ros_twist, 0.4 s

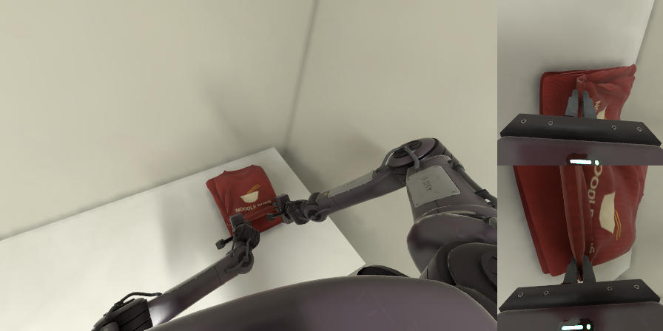R 484 -248 878, 58 10 -81, 80 14 59, 8. L 451 -50 877, 58 10 -81, 80 13 59, 7. Base. Head -15 50. Camera 130 -22 1650, 62 -17 -77, -26 -97 0

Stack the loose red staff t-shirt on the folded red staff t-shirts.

right_twist: {linear: {x: -0.040, y: -0.006, z: -0.013}, angular: {x: 0.01, y: -0.03, z: -0.01}}
right_gripper: {position: 0.004}
left_twist: {linear: {x: -0.032, y: -0.004, z: -0.012}, angular: {x: 0.00, y: -0.03, z: 0.00}}
left_gripper: {position: 0.004}
cmd_vel: {linear: {x: 0.000, y: 0.000}, angular: {z: 0.000}}
head: {pan: 0.00, tilt: 0.00}
